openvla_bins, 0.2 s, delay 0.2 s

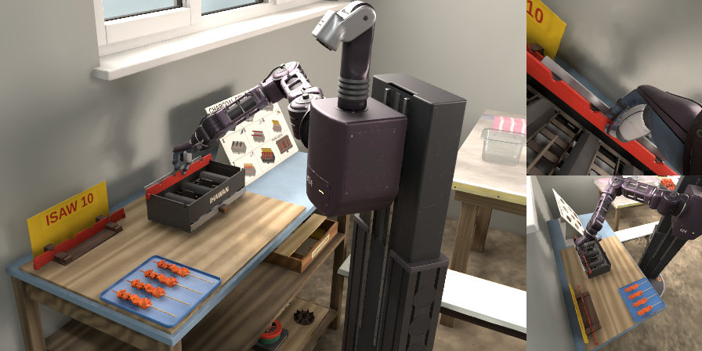R -258 -14 1760, -14 89 43, -87 -32 37, 0, tips 12 32 104, 20 45 105, 5 45 105, -9 36 47, -18 36 43. Base. Camera 844, 2 -91 -41

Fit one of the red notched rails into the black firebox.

128 128 128 128 128 128 24 128 124 128 128 132 128 128 132 128 128 128 128 128 128 128 128 128 128
